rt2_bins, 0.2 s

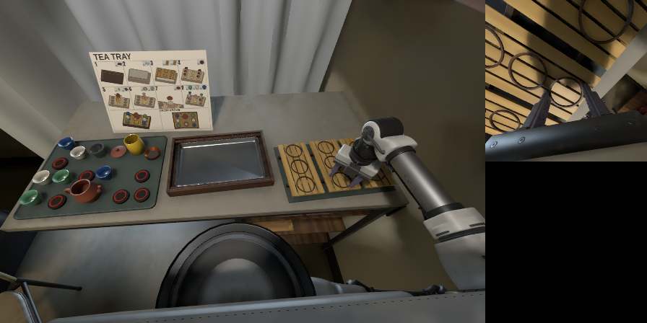R 549 -361 44, 0 0 -100, -67 -74 0, 59. Base. Camera 242 -5 608, 58 -4 -82, -6 -100 0

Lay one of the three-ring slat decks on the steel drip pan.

0 129 136 138 128 128 128 139 128 128 128
